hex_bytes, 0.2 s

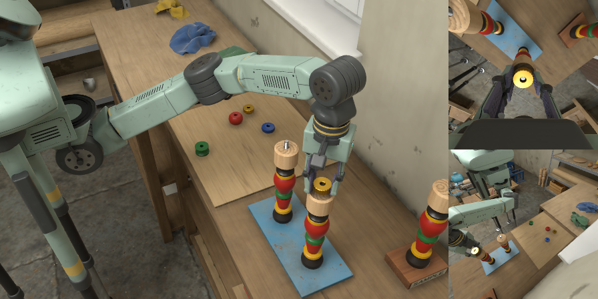R 160 660 596, 0 100 0, 91 0 -42, 36. Base. Camera 953, -4 68 73, 100 6 0

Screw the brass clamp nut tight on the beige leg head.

8008008007E7805D5AC5B800800800
